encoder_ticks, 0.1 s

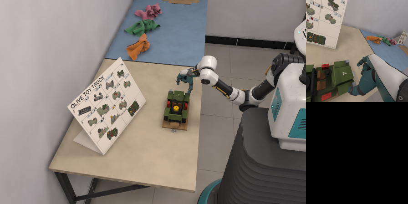R joints 11 18 126 -3 -102 47, 441 -336 904, 11 10 -99, 73 -68 1, 49, tips 15 3 124, 15 91 126, 7 43 74, -10 40 66, -21 39 60. Torso joints 311. Base. Camera 423 786 1877, 12 -71 -70, -99 -16 -1
2178,2253,3486,2014,889,2582,49,15,3,124,15,91,126,7,43,74,-10,40,66,-21,39,60,311,0,0,2048

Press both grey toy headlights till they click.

2176,2300,3488,2101,910,2523,49,15,3,124,15,91,125,6,43,74,-10,40,66,-21,39,59,311,0,0,2048
